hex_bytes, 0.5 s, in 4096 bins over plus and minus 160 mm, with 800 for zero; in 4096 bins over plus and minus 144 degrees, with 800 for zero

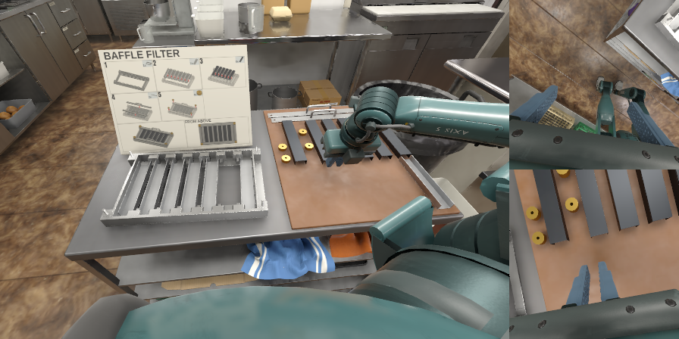R 207 410 424, -3 94 35, 100 0 9, 15. L -394 253 47, -1 100 0, 87 1 50, 110. Base. Head -30 46. Camera 492, 0 72 69, 100 0 0

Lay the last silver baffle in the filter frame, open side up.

7B0DD07F2804801800DC1800800800800800800000800800800800800
